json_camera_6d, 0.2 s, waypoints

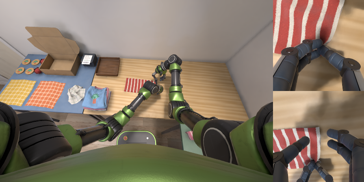R 193 -113 919, -2 46 89, 99 12 -4, 31, tips 0 -25 145, 12 23 146, -12 24 147. L 154 -2 902, -3 9 100, 100 1 3, 0, tips 0 6 145, 12 -1 146, -12 -2 146. Base. Head 0 63. Camera 829, 0 -45 -89
{"right": {"position": [0.193, -0.113, 0.919], "rotation": [0.131, -0.878, 0.460, 0.991, 0.124, -0.044], "gripper": 0.031, "thumb": [0.000, -0.025, 0.145], "index": [0.012, 0.023, 0.146], "middle": [-0.012, 0.024, 0.147]}, "left": {"position": [0.154, -0.002, 0.902], "rotation": [0.007, -0.996, 0.091, 0.999, 0.010, 0.032], "gripper": 0.000, "thumb": [0.000, 0.006, 0.145], "index": [0.012, -0.001, 0.146], "middle": [-0.012, -0.002, 0.146]}, "base": [0.000, 0.000, 0.000], "head": [0.001, 1.099]}

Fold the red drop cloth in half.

{"right": {"position": [0.190, -0.096, 0.926], "rotation": [0.130, -0.868, 0.479, 0.991, 0.135, -0.023], "gripper": 0.032, "thumb": [0.000, -0.025, 0.145], "index": [0.012, 0.024, 0.147], "middle": [-0.012, 0.024, 0.147]}, "left": {"position": [0.154, -0.002, 0.902], "rotation": [0.007, -0.996, 0.091, 0.999, 0.010, 0.032], "gripper": 0.000, "thumb": [0.000, -0.023, 0.126], "index": [0.012, 0.022, 0.132], "middle": [-0.012, 0.020, 0.133]}, "base": [0.000, 0.000, 0.000], "head": [0.001, 1.099]}
